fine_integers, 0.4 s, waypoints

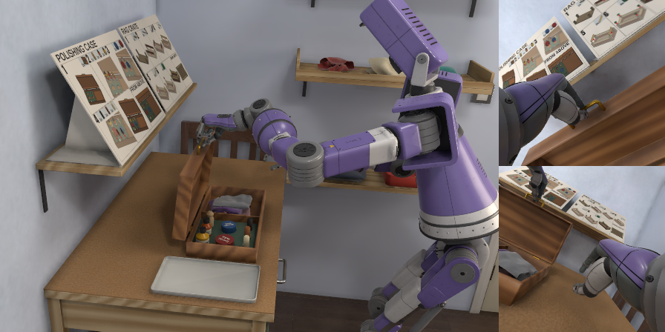R 569 -135 115, 63 37 -69, 67 20 72, 15, tips 15 26 124, 15 68 125, 6 44 75, -10 40 66. L 679 213 288, 48 15 -86, -83 -25 -51, 0, tips 16 -41 123, 17 -52 124, 6 -45 63, -10 -43 56. Base. Camera 15 1474 826, 34 -85 -39, -92 -39 5
56866,-13455,11451,14833,21513,10250,1519,1472,2557,12440,1547,6785,12523,650,4367,7452,-987,4013,6598,67943,21257,28804,-21528,16007,-4313,0,1554,-4051,12346,1728,-5193,12380,626,-4479,6283,-1010,-4310,5593,0,0,0

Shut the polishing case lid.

56812,-13493,11472,14835,21506,10249,1534,1484,2538,12442,1537,6803,12522,571,4354,7431,-987,4036,6560,63770,19860,28592,-21265,15797,-4630,0,1854,-5551,11746,1828,-4293,11980,625,-4477,6268,-1006,-4228,5648,1,0,0
